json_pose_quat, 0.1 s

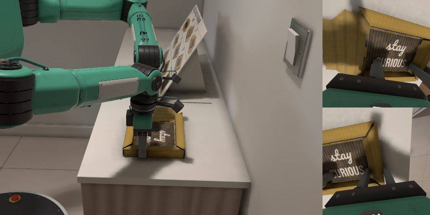R 586 63 822, 0 0 -100, 36 -93 0, 40. L 537 205 815, 7 -20 -98, 33 -92 21, 0. Base. Camera 906 -693 1389, -30 83 -47, 93 35 3
{"right": {"position": [0.586, 0.063, 0.822], "rotation": [0.001, 0.984, 0.181, -0.001], "gripper": 0.040}, "left": {"position": [0.537, 0.205, 0.815], "rotation": [0.103, 0.979, 0.173, 0.019], "gripper": 0.000}, "base": [0.000, 0.000, 0.000]}

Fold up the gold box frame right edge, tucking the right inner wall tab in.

{"right": {"position": [0.587, 0.062, 0.820], "rotation": [0.003, 0.984, 0.179, -0.001], "gripper": 0.039}, "left": {"position": [0.536, 0.204, 0.802], "rotation": [0.102, 0.980, 0.173, 0.016]}}
